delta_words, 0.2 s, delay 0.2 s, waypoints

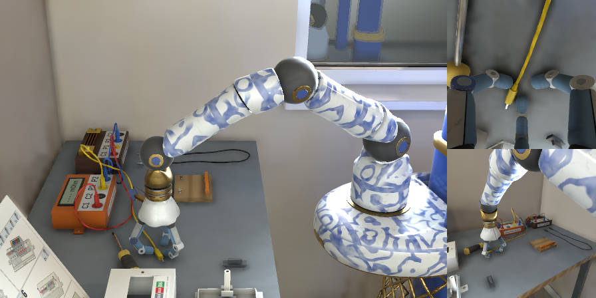R -137 834 1168, -1 100 0, 96 1 27, 31, tips 0 -23 133, 21 12 132, -20 12 132. Base. Camera 833, 0 44 90, 100 -1 0

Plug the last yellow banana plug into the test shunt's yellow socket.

R left 2 up 1 near 5 ccw 5 open 2t500500500i500499502m498499502 B500500500
